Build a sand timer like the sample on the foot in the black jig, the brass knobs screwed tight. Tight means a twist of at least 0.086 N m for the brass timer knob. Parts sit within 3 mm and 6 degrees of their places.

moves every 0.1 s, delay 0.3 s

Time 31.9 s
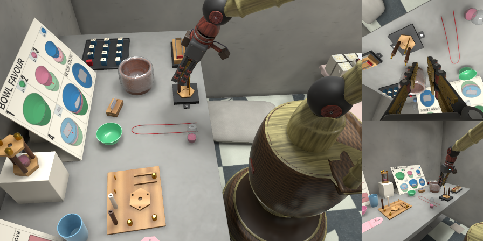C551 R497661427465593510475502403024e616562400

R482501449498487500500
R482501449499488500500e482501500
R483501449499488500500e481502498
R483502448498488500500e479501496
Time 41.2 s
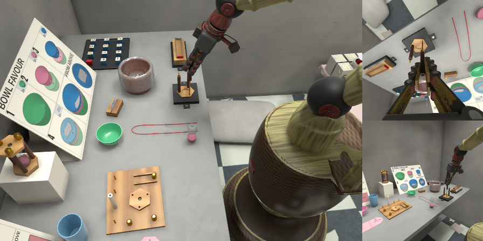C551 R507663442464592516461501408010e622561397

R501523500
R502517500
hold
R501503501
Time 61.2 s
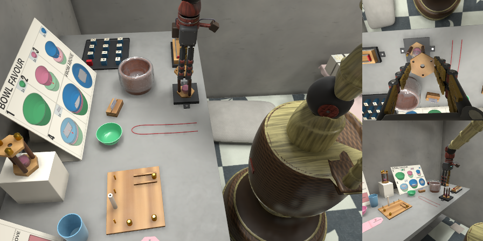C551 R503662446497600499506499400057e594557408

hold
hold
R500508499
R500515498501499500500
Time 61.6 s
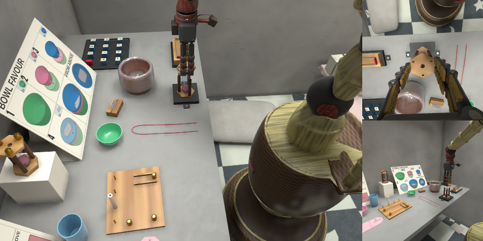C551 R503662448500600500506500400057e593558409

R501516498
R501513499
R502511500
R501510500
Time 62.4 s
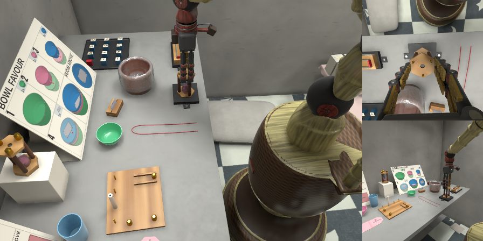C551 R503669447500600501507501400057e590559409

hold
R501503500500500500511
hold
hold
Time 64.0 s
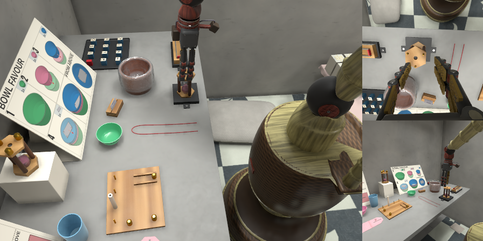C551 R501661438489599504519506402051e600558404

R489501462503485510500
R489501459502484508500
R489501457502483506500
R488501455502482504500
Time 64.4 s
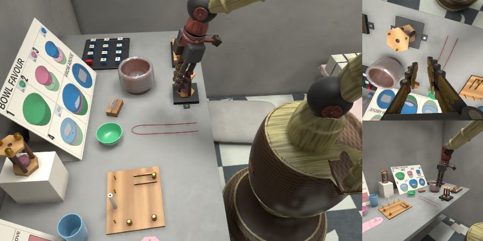C551 R496661424475597506536515408022e608558401

R488501454501482502500e495502500
R488502453501482500500e489502499
R489506453501482498500e482501498
R488509453501482497500e475500496
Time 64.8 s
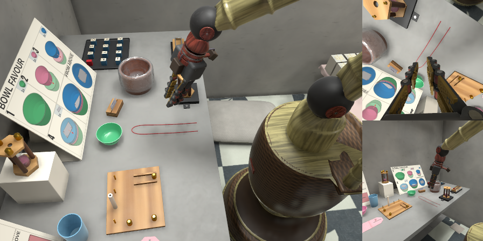C551 R490661403466594502559523422022e609559401

R489515455501483494500e467501493
R490520457502484492500e461504490
R490525460503485490500e456507486
R492528463503486489500e454510483
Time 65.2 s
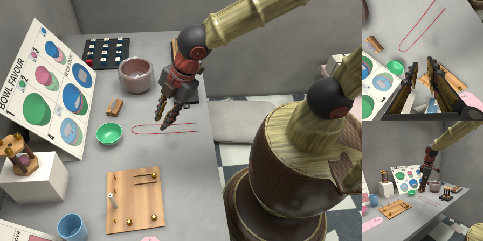C551 R484665382472596497578521441022e598559399

R492529466502488488500e454513481
R493528469502489488500
R495523476502491491500
R497516483501494494500
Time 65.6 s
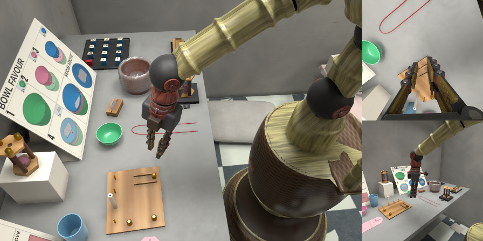C551 R480676365489599498591509459022e578564392

R500508492500497497500
hold
hold
R501508502
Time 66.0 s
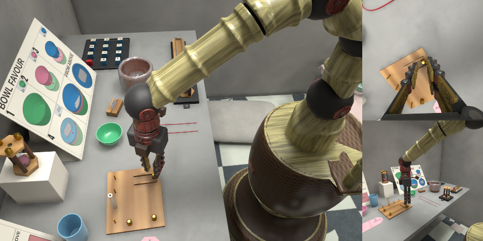C551 R478684357500600500595500469022e567569386

R501516503
R501517503
R501513502
R501507501
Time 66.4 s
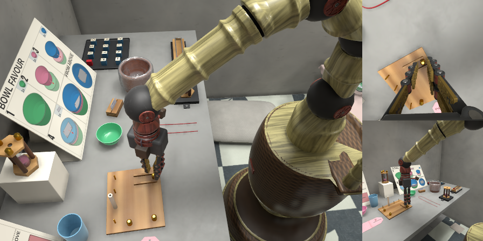C551 R478687357500600500595500469022e566570386

hold
hold
R501500501500500500478
hold
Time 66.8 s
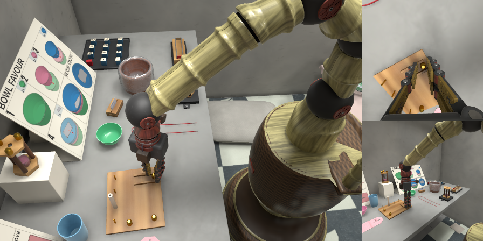C551 R478690358500600500595500469022e565571386

hold
hold
hold
hold
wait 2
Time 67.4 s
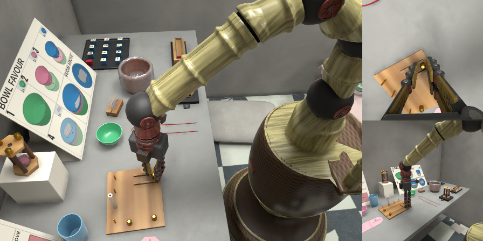C551 R478690358500600500595500469018e565571386

hold
hold
hold
hold
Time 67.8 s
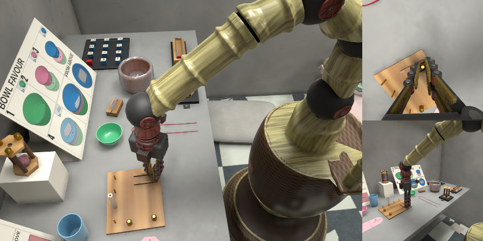C551 R478690358500600500595500469013e565571386

R501485501
R501469501
R500455501
R501450502
R501449507500497502500
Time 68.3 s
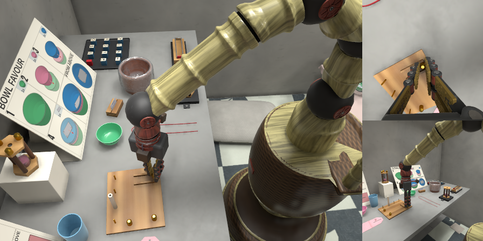C551 R478688358500600500595500469013e566570386

R503455515500494505500
R505471525501491509500
R506487532501488512500
R507498536501486512500
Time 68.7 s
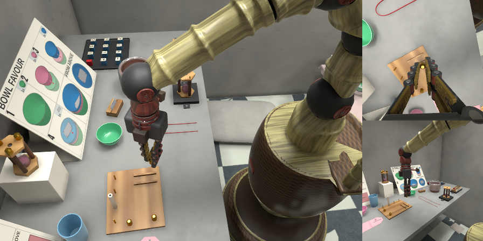C551 R478664360497600500596503472013e577562390

R507499537502486512500
R507500539503485511500
R508500542504484509500
R509501545506484507500
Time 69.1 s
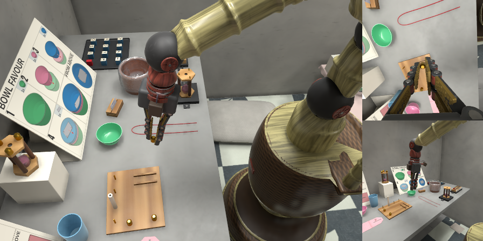C551 R481659374480598499598519490013e593559397

R509501547507484505500
R510501549509484503500
R510501549510484501500
R510501549509483498500
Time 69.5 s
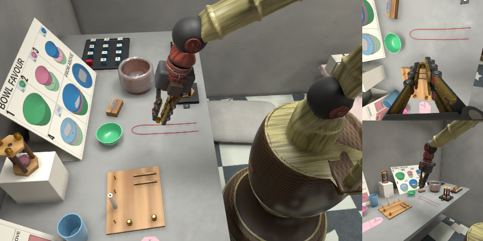C551 R484659389469595498594531512013e603558400

R510501549508483496500
R510502548507484494500
R510502546506485492500
R509502543504485490500
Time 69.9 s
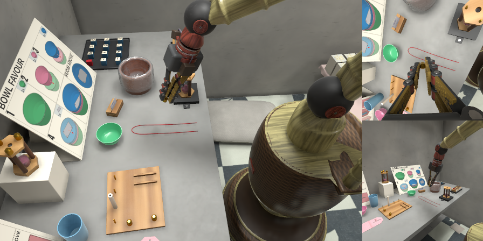C551 R489659410467595501587529539013e608558401

R509503540503486488500
R509504537502487486500
R508503534501488486500
R506502527500490489500
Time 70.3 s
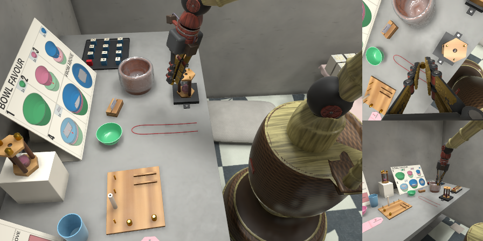C551 R494659432480598501576515563013e600557404

R505502518500493492500
R504501509
hold
hold
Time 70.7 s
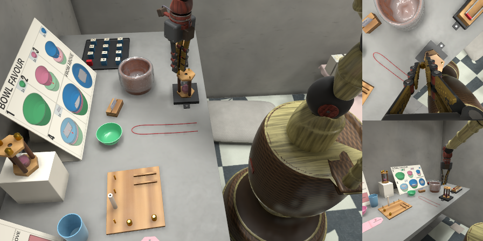C551 R497660446497600499566503575013e589558410

hold
hold
hold
R501501499
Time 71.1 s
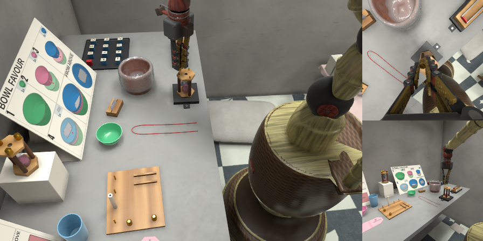C551 R497660447499600499565501576013e589558410

R501501498
hold
hold
hold
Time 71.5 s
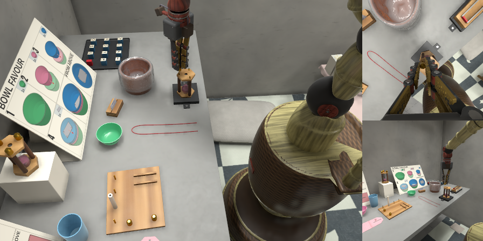C551 R497660447499600499565501576013e589558410

R500507501
R500513502
R500514501
R501510500
hold
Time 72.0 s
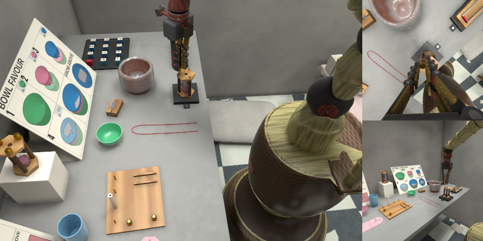C551 R497662447500600499565501576013e587559410

Re500504500
R501504500
hold
R501504500500503500500
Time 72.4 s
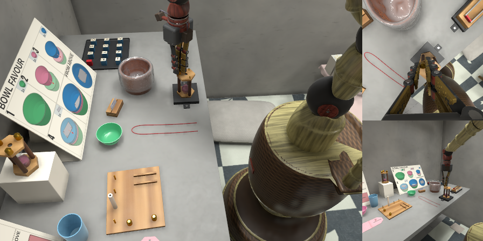C551 R497665447499600500565501576013e587560411

R501504500500522499500
R501504500500543499500
R501504500500552500500
R502504500500553500500
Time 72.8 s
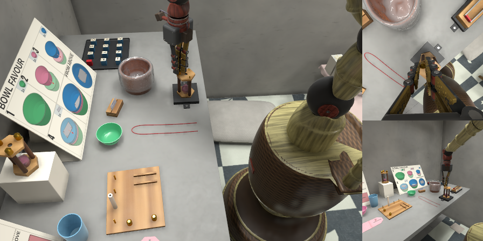C551 R497665447499600499569501572013e586560411

R502504500500554500500
R501504500500554499500
R501504499500554499500
R501504499500554500500
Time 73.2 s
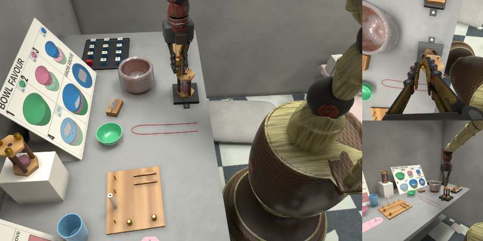C551 R497665447499600500600501504013e587560411

R502504500500554500500
R502504500499554500500
R502504500499554500500
R502504500499554500500
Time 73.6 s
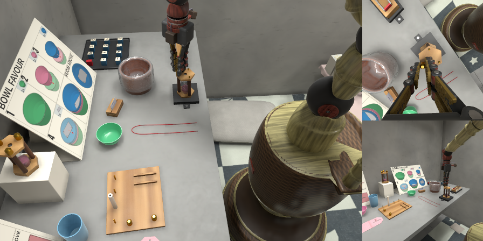C551 R497665447500600500572501430013e587559411

R501504500500554499500
R501504500500554499500
R501504500499553500500
R502504500499553500500
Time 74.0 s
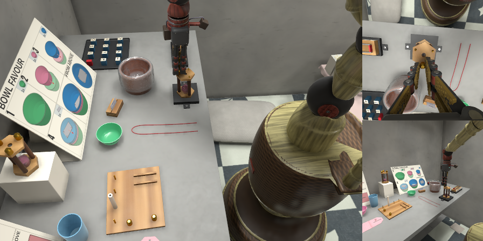C551 R497665447499600500499500400013e586559411

R502503500500554500500
R502504500500554500500
R502504499500554500500
R501503500499554500500
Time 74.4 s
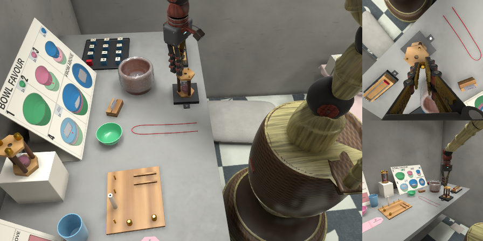C551 R497665447500600500434500424013e586559411

R501503500499554500500
R501503500500554500500
R501503500500554500500
R502503500500554500500
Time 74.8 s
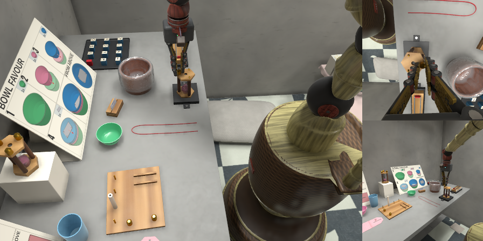C551 R497665447500600500400500496013e586559411

R502503500500554500500
R501503500500554500500
R501503500500554500500
R502503500500551500510
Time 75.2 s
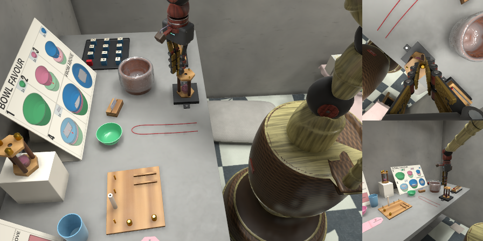C551 R497665447500600500435500576013e587559411

R502503500500537500506
R502503500499517499500
R502503500500486499500
R501502500500460500500
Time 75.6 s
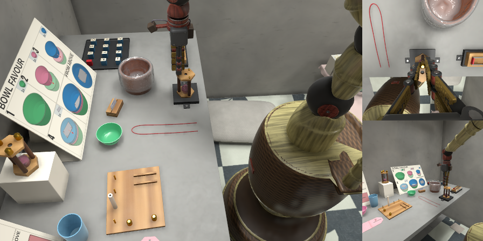C551 R497665447499600500506500600013e587559411

R501500499500448501500
R501500500500446501500
R501500500500446500500
R501501500500446500500
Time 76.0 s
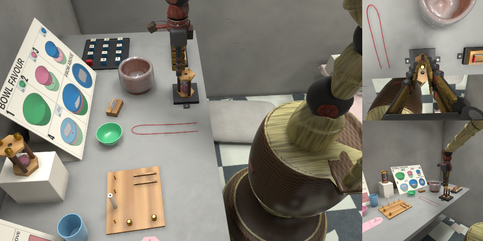C551 R497666447500600500475500597019e586559411

R501501500500446500500
R501500500500446500500
R501500500500446501500
R501501500500446501500
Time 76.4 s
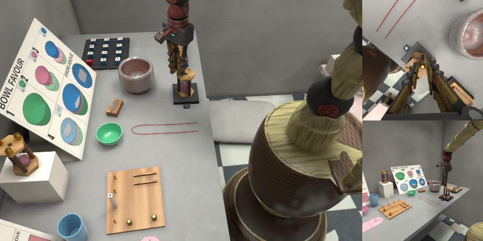C551 R497666447500600500412500547019e586558411

R501501500500446500500
R501501499500446500500
R501501499500446500500
R501500500500446500500
